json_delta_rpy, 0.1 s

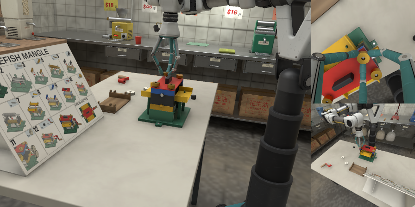R 402 -272 154, 0 0 -100, -99 15 0, 22, tips 0 -17 199, 15 9 199, -15 9 200. Base. Camera 823 756 413, -33 -88 -34, -94 33 6

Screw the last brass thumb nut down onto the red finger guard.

{"arm": {"position": {"x": -0.1, "y": -0.3, "z": -0.4}, "rotation": {"roll": 0.0, "pitch": 0.0, "yaw": -12.0}, "grip": 0.04}}
